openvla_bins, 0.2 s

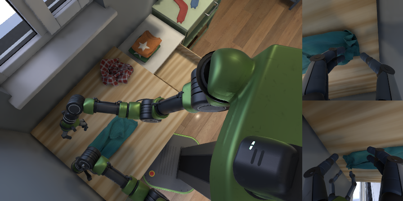R -403 173 1012, -5 52 85, 75 -55 37, 69, tips 0 -44 146, 12 43 146, -12 43 147. L -345 340 1007, -8 26 96, -86 47 -20, 36, tips 0 27 146, 12 -26 146, -12 -26 147. Base. Camera 1918, 3 -28 -96

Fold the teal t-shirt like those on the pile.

128 128 128 128 128 128 141 128 128 128 128 128 128 128 128 128 129 127 125 128 125 105 73 128 128 128 128 128 128 128 128 128 128 128 128
